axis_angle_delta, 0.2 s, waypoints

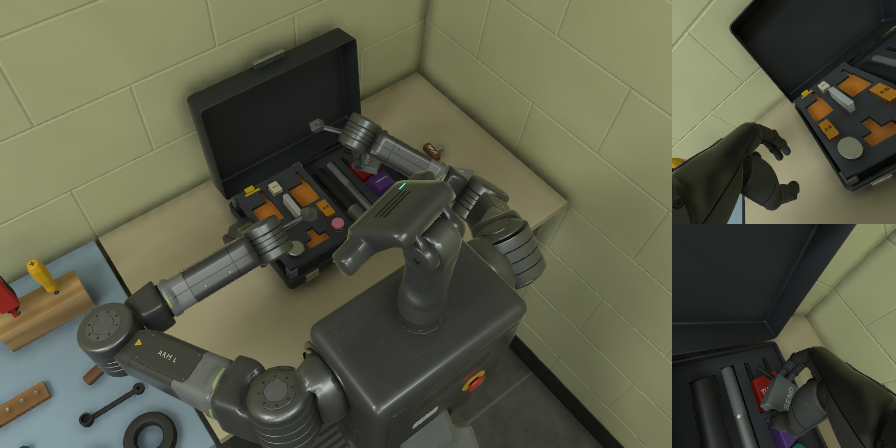R 521 -317 102, 1 0 -100, 60 -80 0, 47, tips 15 15 124, 24 76 125, 6 76 125, -10 43 56, -22 42 51. L 406 57 151, 0 0 -100, -100 -1 0, 38, tips 15 -20 124, 24 -73 125, 7 -73 125, -10 -40 65, -21 -39 60. Base. Camera -258 328 1268, 46 -33 -82, -59 -81 0

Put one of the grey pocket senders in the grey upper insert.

right position: 0.7 3.1 0.1; rotation: -0.07 0.06 -1.00 6.6; gripper: 3.2; thumb: 0.2 2.1 -0.4; index: -0.1 -1.2 -0.2; middle: 0.0 -1.0 -0.3; ring: 0.0 -0.1 0.0; little: 0.1 -0.1 0.1
left position: 0.0 0.1 0.0; rotation: -0.34 -0.94 -0.08 0.1; gripper: 3.8; thumb: 0.0 0.0 0.0; index: 0.0 0.0 0.0; middle: 0.0 0.1 0.0; ring: 0.0 0.0 0.0; little: 0.1 0.0 0.0
base: 0.0 0.0 0.0
